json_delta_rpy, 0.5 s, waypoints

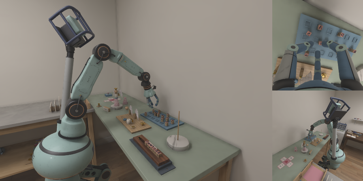R 533 -13 101, 33 -2 -94, -14 -99 -3, 27, tips 0 -22 147, 18 11 147, -19 11 147. Base. Camera -83 -887 458, 46 86 -22, 88 -47 -2

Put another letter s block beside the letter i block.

{"arm": {"position": {"x": 31.6, "y": 37.2, "z": -14.9}, "rotation": {"roll": 0.9, "pitch": 19.6, "yaw": -0.5}, "thumb": {"thumb_x": 0.0, "thumb_y": -0.6, "thumb_z": 0.4}, "index": {"index_x": 0.0, "index_y": 0.1, "index_z": 0.0}, "middle": {"middle_x": 0.0, "middle_y": 0.1, "middle_z": 0.0}}, "base": {"forward": -0.2, "left": 0.3, "turn_left": 0.0}}
